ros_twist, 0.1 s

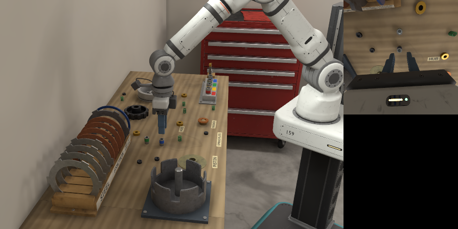R 518 -340 67, 0 -1 -100, -84 -54 1, 31. Base. Camera 1360 407 666, -69 -58 -44, -64 76 0

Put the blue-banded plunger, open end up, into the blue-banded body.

twist: {linear: {x: 0.009, y: -0.002, z: -0.014}, angular: {x: 0.00, y: 0.00, z: 0.00}}
gripper: {position: 0.031}
cmd_vel: {linear: {x: 0.000, y: 0.000}, angular: {z: 0.00}}
